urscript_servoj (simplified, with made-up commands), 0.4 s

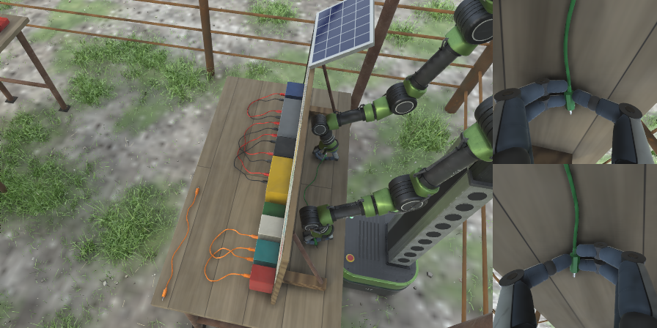R joints -12 12 56 16 -103 25, 434 -115 838, 3 -1 -100, 97 -25 4, 6, tips 0 -12 126, 12 10 130, -12 11 130. L joints 15 13 56 -1 -106 -2, 432 316 837, 4 1 -100, -97 -23 -4, 6, tips 0 5 126, 12 -18 129, -12 -18 129. Torso joints 838. Base. Camera 619 921 2248, 11 -55 -83, -98 -20 0
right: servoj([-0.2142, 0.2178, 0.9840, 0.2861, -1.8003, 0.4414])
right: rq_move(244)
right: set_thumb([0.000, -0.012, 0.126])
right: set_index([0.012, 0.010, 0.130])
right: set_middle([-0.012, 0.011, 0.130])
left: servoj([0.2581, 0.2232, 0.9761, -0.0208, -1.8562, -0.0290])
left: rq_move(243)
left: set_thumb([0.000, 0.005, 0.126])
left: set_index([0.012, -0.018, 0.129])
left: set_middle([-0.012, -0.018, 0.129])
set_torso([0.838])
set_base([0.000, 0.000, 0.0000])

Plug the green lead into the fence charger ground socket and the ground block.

right: servoj([-0.2327, 0.0885, 1.2795, 0.3114, -1.9018, 0.4916])
right: rq_move(255)
right: set_thumb([0.000, -0.004, 0.122])
right: set_index([0.012, 0.002, 0.126])
right: set_middle([-0.012, 0.002, 0.126])
left: servoj([0.2521, 0.0542, 1.3299, -0.0126, -1.9430, -0.0261])
left: rq_move(255)
left: set_thumb([0.000, -0.002, 0.122])
left: set_index([0.012, -0.012, 0.127])
left: set_middle([-0.012, -0.011, 0.127])
set_base([0.000, 0.000, 0.0001])
